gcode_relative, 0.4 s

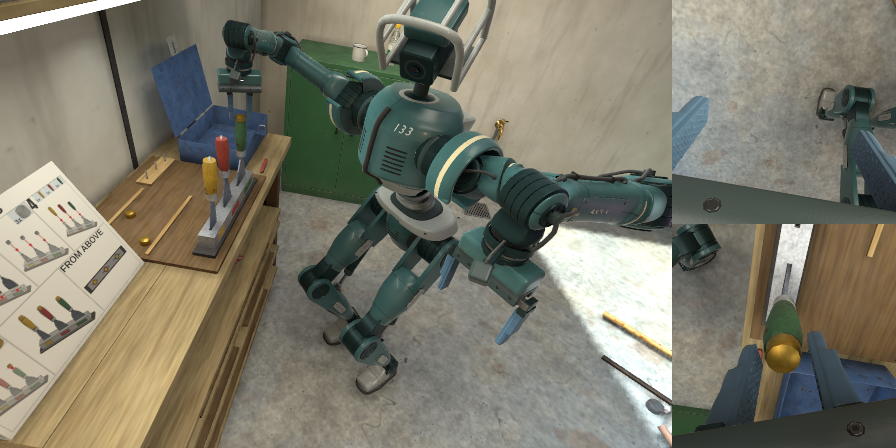R 365 -332 1035, 0 -1 -100, 96 -27 0, 36. L 310 471 1044, 0 0 -100, 0 -100 0, 110. Base. Camera 755 639 1481, -50 -61 -61, -82 55 13

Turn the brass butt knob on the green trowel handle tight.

T1 G91 G1 X-0.2 Y-0.6 Z-0.5 A0.0 B0.3 C47.2 S36.2
